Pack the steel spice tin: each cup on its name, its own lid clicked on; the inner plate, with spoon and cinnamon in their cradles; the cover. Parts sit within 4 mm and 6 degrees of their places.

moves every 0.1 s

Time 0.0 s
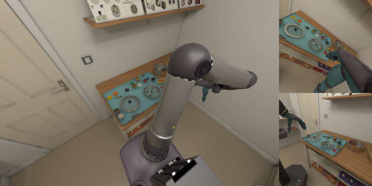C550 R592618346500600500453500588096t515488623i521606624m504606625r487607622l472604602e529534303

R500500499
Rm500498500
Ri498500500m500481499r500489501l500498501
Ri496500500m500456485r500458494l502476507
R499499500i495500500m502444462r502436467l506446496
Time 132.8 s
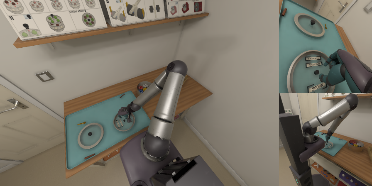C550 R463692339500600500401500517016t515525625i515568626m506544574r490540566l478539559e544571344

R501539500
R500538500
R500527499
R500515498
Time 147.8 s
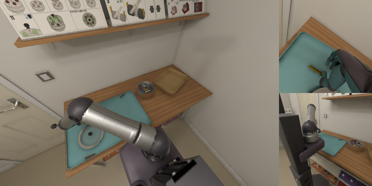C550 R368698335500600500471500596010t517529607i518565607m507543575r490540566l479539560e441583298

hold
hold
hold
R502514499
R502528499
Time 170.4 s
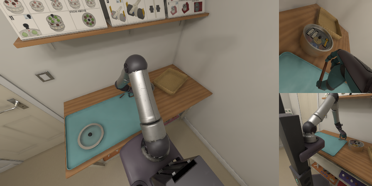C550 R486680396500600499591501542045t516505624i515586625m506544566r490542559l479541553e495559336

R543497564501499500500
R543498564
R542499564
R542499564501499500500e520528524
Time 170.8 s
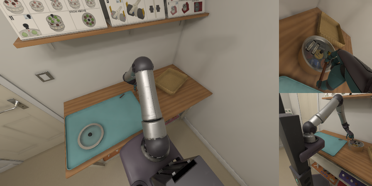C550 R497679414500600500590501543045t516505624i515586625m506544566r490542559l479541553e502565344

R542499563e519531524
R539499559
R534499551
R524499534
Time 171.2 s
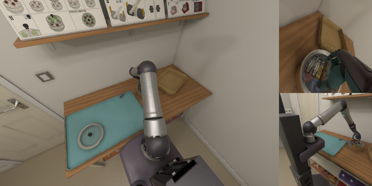C550 R510679434500600500590501544045t516505624i515586625m506544566r490542559l479541553e508575350

R514499518
hold
hold
R500499499
hold
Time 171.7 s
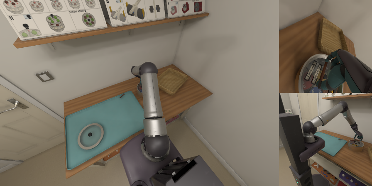C550 R513679438500600500590500544045t516505624i515586625m506544566r490542559l479541553e510578352

hold
hold
R499499499
R499499498
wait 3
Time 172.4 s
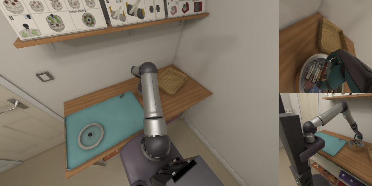C550 R512679437500600500590500544045t516505624i515586625m506544566r490542559l479541553e510578352

hold
R500510499
R500521500500501500500
R500529500
R500527500
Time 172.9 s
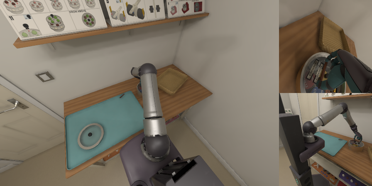C550 R512684438500600500590500543045t516505624i515586625m506544566r490542559l479541553e510581354

R500519499
hold
hold
hold
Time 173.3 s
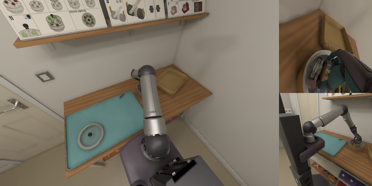C550 R512689438500600500590500543045t516505624i515586625m506544566r490542559l479541553e509584355

hold
Rt501503500i500497500
Rt501500500i500499500
Rt500498500i500502500
Rt499496500i500504500
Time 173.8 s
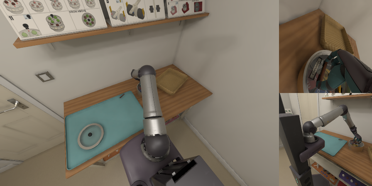C550 R512689438500600500590500543047t516504624i515587625m506544566r490542559l479541553e509584355

Rt499496500i500504500
Rt500498500i500504500m500500501r500500501l500500501
Rm500499504r500500502l500499502
Rt500501500m500500506
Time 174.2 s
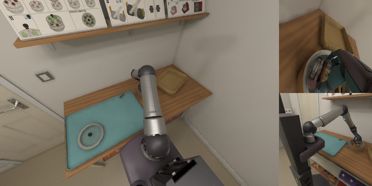C550 R512689438500600500590500543052t516501624i515592625m506544567r490542560l479541554e509584355

Rm500500506r500500502
Rm500500504r499500502l500500502
Rl500500502
Rm500500501r500500502
Rm500500501r500500502l500500502
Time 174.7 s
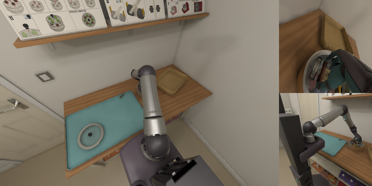C550 R512689438500600500590500543051t515502624i515592625m506544574r490542563l478540557e509584355

Rr500500502
hold
R498492498r500499501l501500501
R495478496r500499501
R482469491500498500500t500498500i500502500l501499501
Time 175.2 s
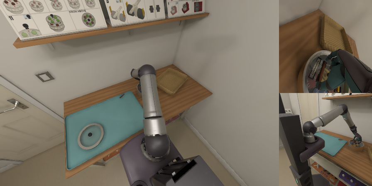C550 R511686437500600500590500543051t515502624i515592625m506544574r490541565l479540559e509583354

R464469484500493500500r500499501e484474486
R446478477500489500500
R435488473500486500500t500499500
R431496471500486500500
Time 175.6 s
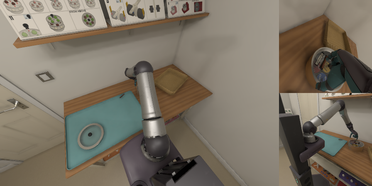C550 R496679431500600500585500553054t515500624i515594625m506544574r490540566l479539560e504574350

R430503470500485500500
R430509470500485500500
R431517470500485500500
R433523471500485500500e464511494
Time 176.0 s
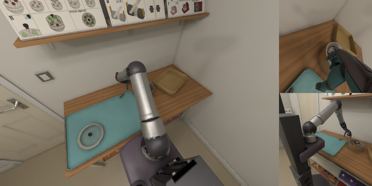C550 R474682422500600500576500566054t515500624i515594625m506544574r490540566l479539560e495573347

R434529472500485500500e463516495
R439530474500485500500e464518495
R444529476500486500500
R457523481500490500500
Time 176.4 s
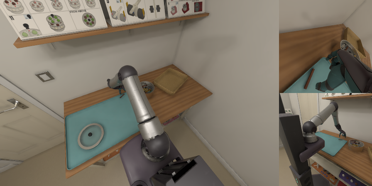C550 R457691415500600500566500576054t515500624i515594625m506544574r490540566l479539560e484578345

R474514488500494500500
hold
hold
hold
hold
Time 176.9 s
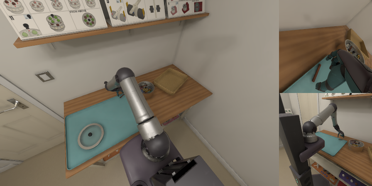C550 R450694413501600500561499579054t515500624i515594625m506544574r490540566l479539560e480581345

hold
hold
R502499500
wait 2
R502512498
R501524497
